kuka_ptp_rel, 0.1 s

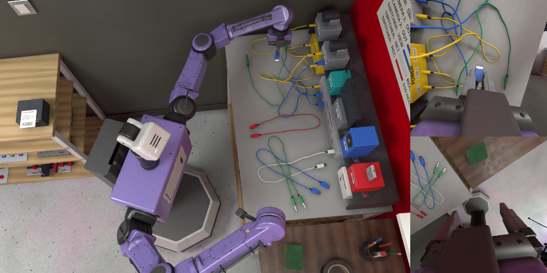R joints 139 26 66 81 90 121 -172, 490 -114 306, 0 0 -100, 0 -100 0, 94. L joints 64 96 126 65 -33 -128 -53, 360 682 122, 7 -22 -97, -95 -31 0, 19. Torso joints 686. Base. Camera 423 -269 1528, -17 32 -93, 95 31 -7

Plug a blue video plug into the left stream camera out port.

L: PTP_REL {A1 1.17, A2 -1.16, A3 1.60, A4 -2.50, A5 -0.17, A6 -1.43, A7 5.88}
L: GRIP(0.0)
